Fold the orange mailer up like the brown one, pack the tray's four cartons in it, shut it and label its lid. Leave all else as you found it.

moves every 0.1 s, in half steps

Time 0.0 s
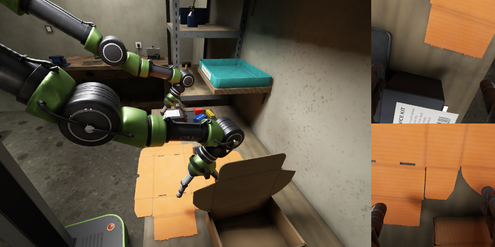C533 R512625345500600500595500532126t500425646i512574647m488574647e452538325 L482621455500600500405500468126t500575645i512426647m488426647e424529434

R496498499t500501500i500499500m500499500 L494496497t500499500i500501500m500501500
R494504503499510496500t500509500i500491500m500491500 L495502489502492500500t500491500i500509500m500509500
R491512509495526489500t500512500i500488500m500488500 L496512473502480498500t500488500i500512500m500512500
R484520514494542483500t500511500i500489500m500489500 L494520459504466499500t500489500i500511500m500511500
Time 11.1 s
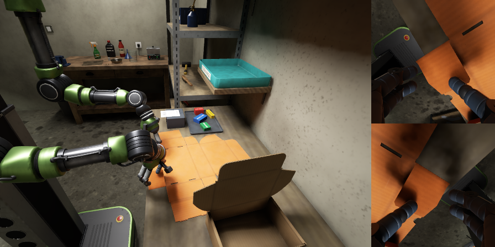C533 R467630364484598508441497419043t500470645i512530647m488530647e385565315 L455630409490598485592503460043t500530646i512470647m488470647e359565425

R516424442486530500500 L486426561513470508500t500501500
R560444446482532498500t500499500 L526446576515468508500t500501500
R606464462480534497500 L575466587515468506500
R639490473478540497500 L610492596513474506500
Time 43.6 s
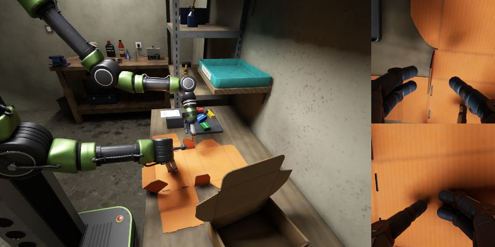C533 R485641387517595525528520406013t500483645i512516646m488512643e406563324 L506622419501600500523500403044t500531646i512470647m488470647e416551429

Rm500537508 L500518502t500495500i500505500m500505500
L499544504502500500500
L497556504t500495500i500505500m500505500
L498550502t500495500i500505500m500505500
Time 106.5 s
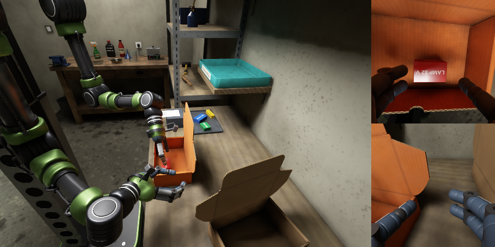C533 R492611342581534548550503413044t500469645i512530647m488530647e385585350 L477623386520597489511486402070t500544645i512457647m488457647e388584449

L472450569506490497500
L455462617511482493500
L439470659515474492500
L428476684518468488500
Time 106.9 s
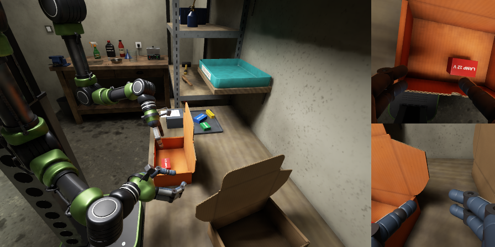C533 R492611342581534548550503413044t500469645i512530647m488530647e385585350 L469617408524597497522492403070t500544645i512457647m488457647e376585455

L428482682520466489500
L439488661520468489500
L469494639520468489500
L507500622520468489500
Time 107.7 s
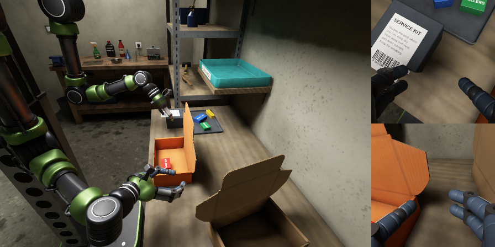C533 R492611342581534548550503413044t500469645i512530647m488530647e385585350 L478616459531590531559507420070t500544645i512457647m488457647e363584455

L681512634520466487500
L686514629520468487500
L675516617518472488500
L658518601516474490500
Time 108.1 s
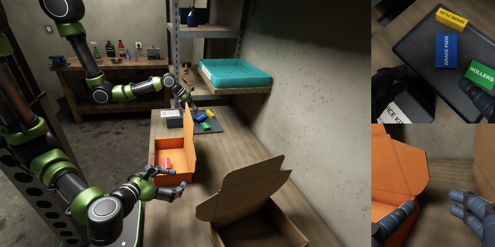C533 R492611342581534548550503413044t500469645i512530647m488530647e385585350 L510619481529584546574511434070t500544645i512457647m488457647e392584456

L625522576513480492500
L586530550509488493500
L549528527505494495500
L520518513
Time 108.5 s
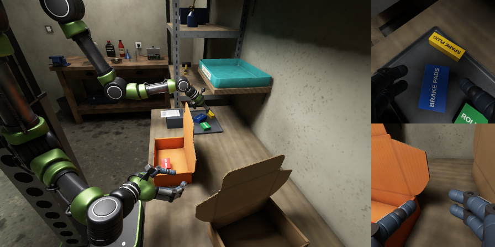C533 R492611342581534548550503413044t500469645i512530647m488530647e385585350 L525624490528581552580511441070t500544645i512457647m488457647e409580459

hold
hold
L500500500
hold
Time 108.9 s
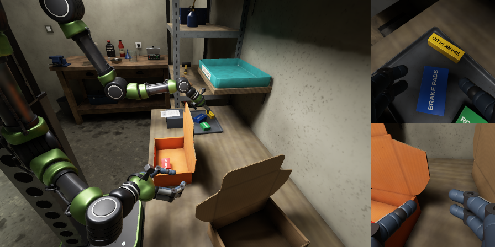C533 R492611342581534548550503413044t500469645i512530647m488530647e385585350 L525624491528580553580511441070t500544645i512457647m488457647e410579459

L500508500t500499500i500501500m500501500
L498524500t500495500i500504500m500504500
L498536500t500499500i500501500m500501500
L498544500t500495500i500504500m500504500
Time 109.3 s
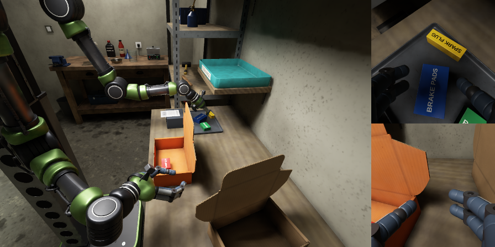C533 R492611342581534548550503413044t500469645i512530647m488530647e385585350 L525629491528580553580511441065t500542645i512459647m488459647e410579459

L498544502t500499500i500501500m500501500
L498546502t500496500i500503500m500503500
L500536502t500501500i500501500m500501500
L500520500t500501500i500500499m500499500
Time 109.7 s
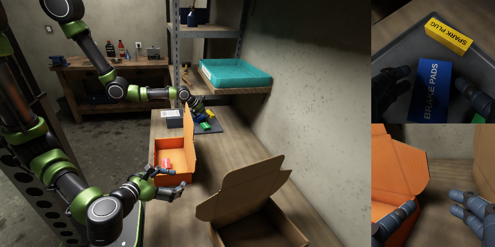C533 R492611342581534548550503413044t500469645i512530647m488530647e385585350 L525637491528580553580511441061t500539646i512461647m488461647e411579460

Li500499500m500499500
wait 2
Lt500496500i500504500m500504500
Lt500495500i500505500m500505500
Lt500495500i500505500m500505500
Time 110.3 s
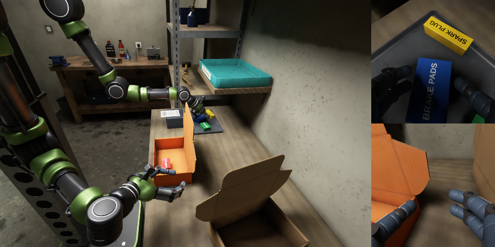C533 R492611342581534548550503413044t500469645i512530647m488530647e385585350 L525637491528580553580511441056t500537646i512464647m488464647e411579460

Lt500495500i500505500m500505500
Lt500495500i500505500m500505500
Lt500495500i500505500m500505500
Lt500495500i500505500m500499500
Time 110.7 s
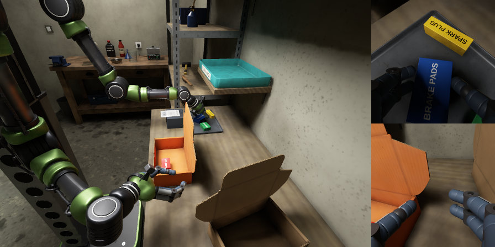C533 R492611342581534548550503413044t500469645i512530647m488530647e385585350 L525637491528580553580511441047t500532646i512469647m488467647e411579460

Lt500500499i500505500
Lt500501500i500505500
Lt500501500i500505500
Li500505500
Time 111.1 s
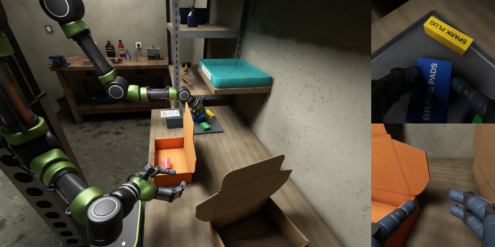C533 R492611342581534548550503413044t500469645i512530647m488530647e385585350 L525637491528580553580511441046t500533646i512474647m488465647e411579460

Li500505500
Lt500497499i500502499m500502499
L498500500t500494499i500504499m500505500
Lt500491498i500505498m500506499
Li500506498
Li500508498m500506499
hold
L498496500
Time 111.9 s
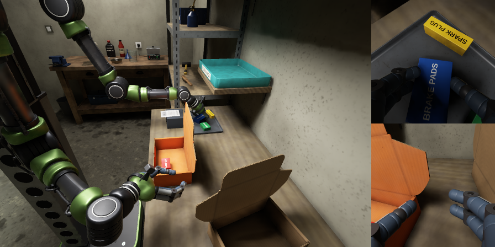C533 R492611342581534548550503413044t500469645i512530647m488530647e385585350 L525637491528580553580511441043t500531645i512475647m488468646e411579460

L498478500
L494456499
L483428490500502500500
L465412475500504502500
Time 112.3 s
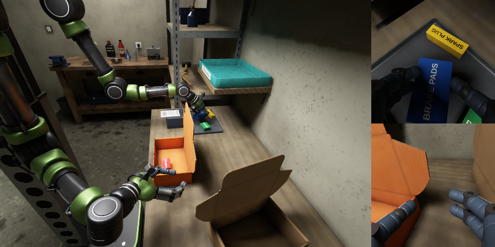C533 R492611342581534548550503413044t500469645i512530647m488530647e385585350 L524629490528580552579511440043t500531645i512475647m488468646e409579459

L434406448500508502500
L407410428497512504500
L385422415497516506500
L375432410497520506500
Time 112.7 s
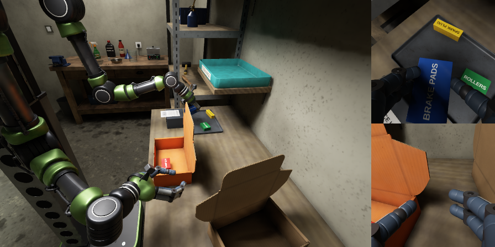C533 R492611342581534548550503413044t500469645i512530647m488530647e385585350 L508614477531582549574512434043t500531645i512475647m488468646e396583456

L374448404497524506500
L377464396495530507500
L387480383495534507500
L403490373495536507500
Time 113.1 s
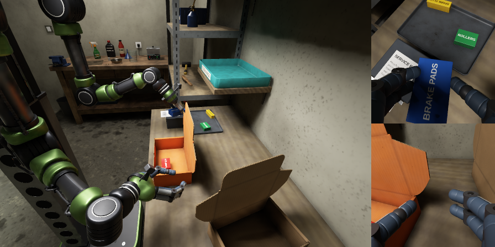C533 R492611342581534548550503413044t500469645i512530647m488530647e385585350 L487608458536584541560512421043t500531645i512475647m488468646e376585455

L426498364495538507500
L453502360495538507500
L483506360495536505500
L509512362497532506500
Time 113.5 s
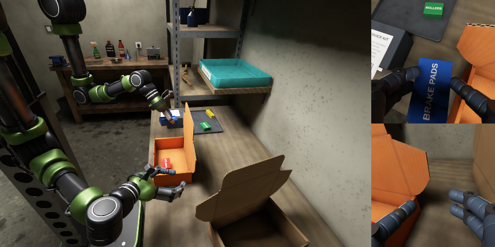C533 R492611342581534548550503413044t500469645i512530647m488530647e385585350 L480608433541586530540513409043t500531645i512475647m488468646e371585456

L526524358497532504500
L532536359497530504500
L525550378497526504500
L515562405498520502500
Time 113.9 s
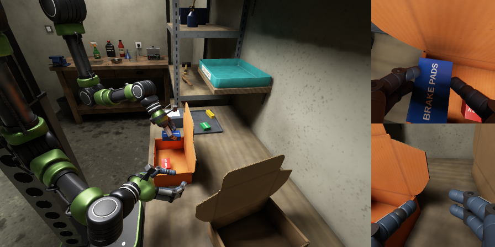C533 R492611342581534548550503413044t500469645i512530647m488530647e385585350 L485615409543587523524513404043t500531645i512475647m488468646e381585452

L506568444498514500500
L502568474
L499566494
L498564502
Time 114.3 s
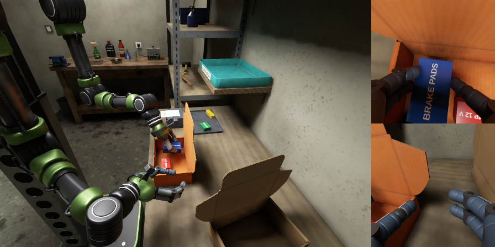C533 R492611342581534548550503413044t500469645i512530647m488530647e385585350 L486627404544587520520513403043t500531645i512475647m488468646e382585452

L498564502
L498558502500500500500
L498540502
hold
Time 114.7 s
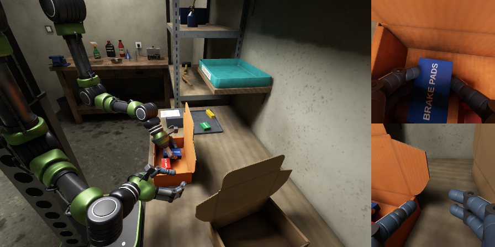C533 R492611342581534548550503413044t500469645i512530647m488530647e385585350 L486637404544587520520513403043t500531645i512475647m488468646e382585452

hold
hold
L498500500
Lt500495499i500506499m500504499
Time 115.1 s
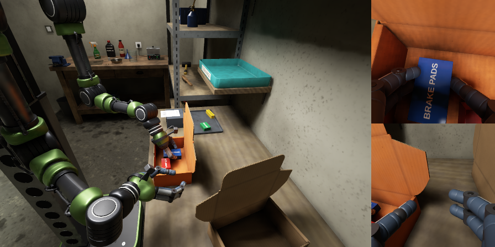C533 R492611342581534548550503413044t500469645i512530647m488530647e385585350 L486637404545587520520513403043t500531645i512475647m488468646e382585452

Lt500498500i500502500m500501500
Lt500501500i500499500m500499500
Lt500502500i500498500m500498500
Lt500503500i500496500m500497500
Lt500504500i500495500m500496500
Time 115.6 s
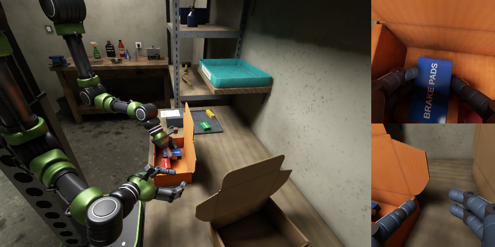C533 R492611342581534548550503413044t500469645i512530647m488530647e385585350 L486637404544587520520513403047t500533645i512473647m488466647e382585452

Lt500506500i500487500m500494500
Li500490500m500497500
hold
hold
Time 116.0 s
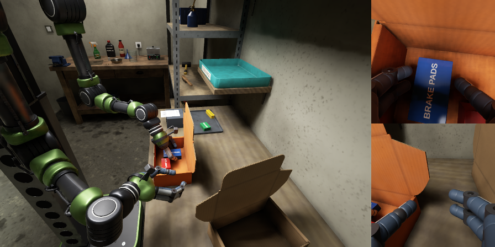C533 R492611342581534548550503413044t500469645i512530647m488530647e385585350 L486637404544587520520513403060t500539645i512462647m488462647e382585452

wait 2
L498496502
L498484502
L498468502
L498438502
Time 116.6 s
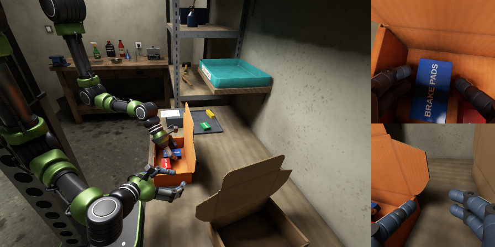C533 R492611342581534548550503413044t500469645i512530647m488530647e385585350 L486635404544587520520512403060t500539645i512462647m488462647e382585452

L499414506
L494408527
L490418559502502498500
L478438598503504496500
